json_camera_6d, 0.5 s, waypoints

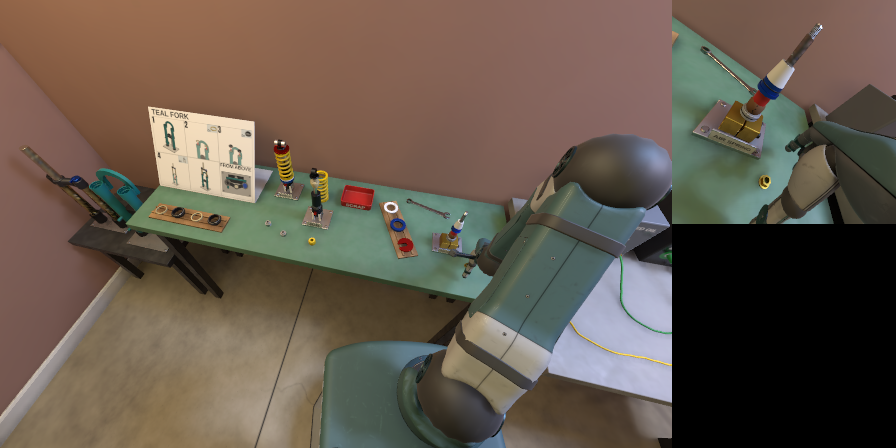R 439 119 866, 3 56 83, 59 -68 44, 68, tips 15 -11 123, 16 102 125, 6 44 74. Base. Camera 798, 0 -60 -80
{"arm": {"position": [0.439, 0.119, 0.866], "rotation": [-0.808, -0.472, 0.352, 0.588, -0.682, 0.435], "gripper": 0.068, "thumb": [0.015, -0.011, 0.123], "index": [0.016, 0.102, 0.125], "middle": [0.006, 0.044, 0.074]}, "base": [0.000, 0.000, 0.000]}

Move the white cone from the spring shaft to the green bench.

{"arm": {"position": [0.419, 0.055, 0.830], "rotation": [-0.631, -0.738, 0.238, 0.768, -0.552, 0.325], "gripper": 0.033, "thumb": [0.015, 0.017, 0.125], "index": [0.016, 0.080, 0.126], "middle": [0.006, 0.044, 0.074]}, "base": [0.000, 0.000, 0.000]}
